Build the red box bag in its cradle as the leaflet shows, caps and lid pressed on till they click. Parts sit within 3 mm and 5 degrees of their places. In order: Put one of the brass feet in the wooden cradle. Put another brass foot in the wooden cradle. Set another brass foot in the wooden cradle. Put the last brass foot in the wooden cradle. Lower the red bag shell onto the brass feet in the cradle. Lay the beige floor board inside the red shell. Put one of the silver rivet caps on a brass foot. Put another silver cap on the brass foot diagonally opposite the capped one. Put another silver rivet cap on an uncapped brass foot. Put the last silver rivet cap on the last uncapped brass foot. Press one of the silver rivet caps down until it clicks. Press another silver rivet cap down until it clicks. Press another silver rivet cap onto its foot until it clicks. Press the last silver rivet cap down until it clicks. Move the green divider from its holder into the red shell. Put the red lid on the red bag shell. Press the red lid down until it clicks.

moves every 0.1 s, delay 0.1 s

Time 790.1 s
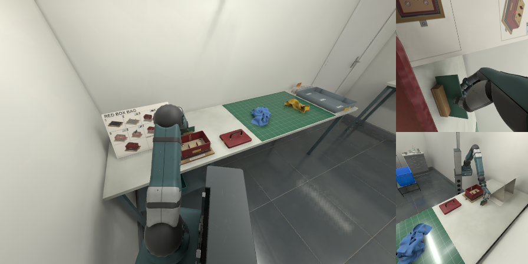C542 R478671449541582540445488582000t517540624i526553625m506551625e476570340 E417541

R499495499i492476488
R499490499t505539476
R500487500
R500485500
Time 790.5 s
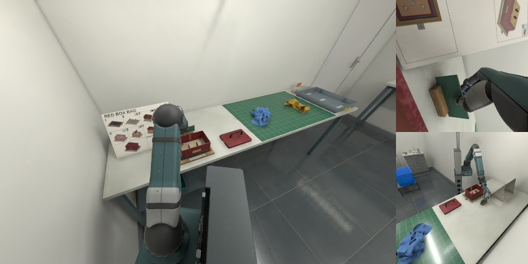C542 R477669448540582540444488582000t516540623i524553626m506551625e476569339 E417541

R500479500
R500475500
R500477500
R500485500
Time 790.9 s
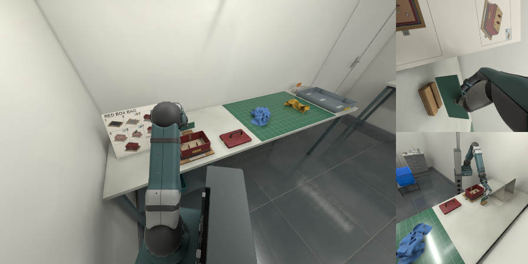C542 R477660448540582540444488582000t516540623i524553626m506551625e476565336 E417541

R500491500
R500495500
hold
hold
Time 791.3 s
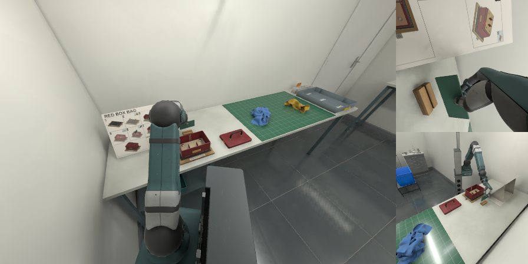C542 R477657448540582540444488582000t516540623i524553626m506551625e476563334 E417541

hold
R500477500
R500455500
R499443498
R495446497500499500500
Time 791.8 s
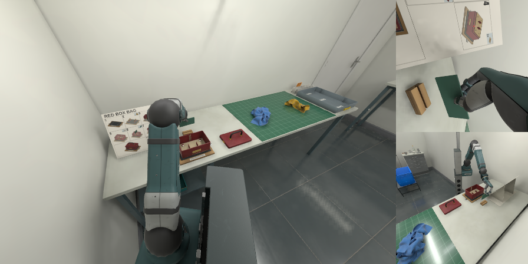C542 R477648448540582540444488582000t516540623i524553626m506551625e476560330 E417541

R485452492500497500500
R474460485499496500500
R463474478499494500500
R456487475500492500500
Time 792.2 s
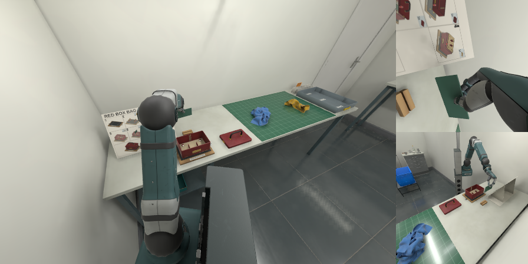C542 R471627445539582541442488580000t516540623i524553626m506551625e474552320 E417541

R453496473500492500500
R452499472499491500500
R452500472499491500500
R452500473499491501500
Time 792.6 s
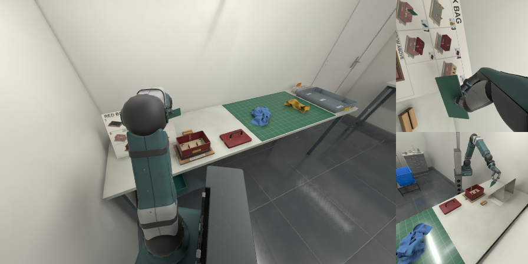C542 R453624434534582545432488573000t516540623i524553626m506551625e470548311 E417541

R451500473499491501500
R454500474499491500500
R470500483500494500500
hold
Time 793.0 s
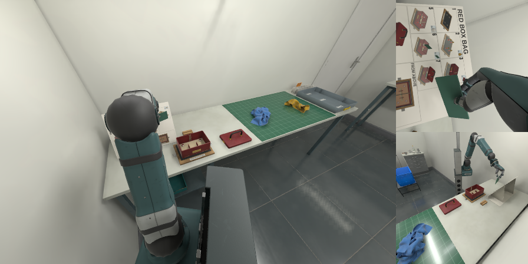C542 R433624422528583549423489563000t516540623i524553626m506551625e467545304 E417541

hold
hold
hold
hold
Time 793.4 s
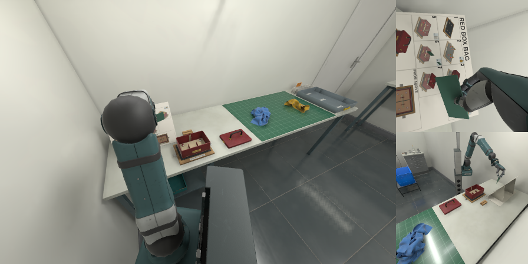C542 R430624421526583549422488562000t516540623i524553626m506551625e467545303 E417541

B499500501
B494500505
B487500511
B480500519
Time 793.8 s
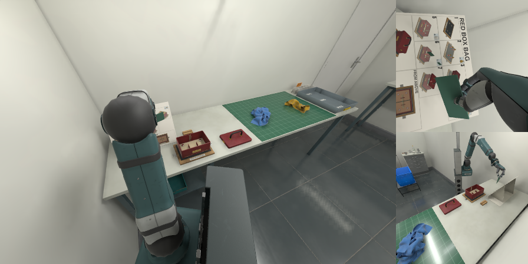C542 R430624421527583549422488562000t516540623i524553626m506551625e467545303 E417541

B474499525
R499500499 B468499532
B462499536
B456498541
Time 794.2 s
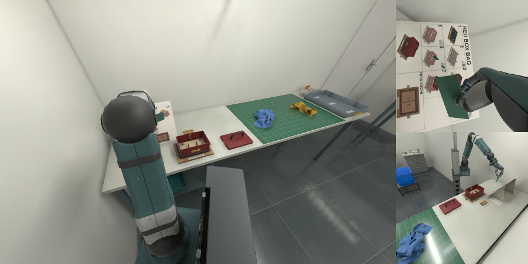C542 R430624421526583549422488562000t516540623i524553626m506551625e467545304 E417541

R500500500 B451498547
R499500500500500500500t504539476i493476486 B446497551
B441497555
B437497559
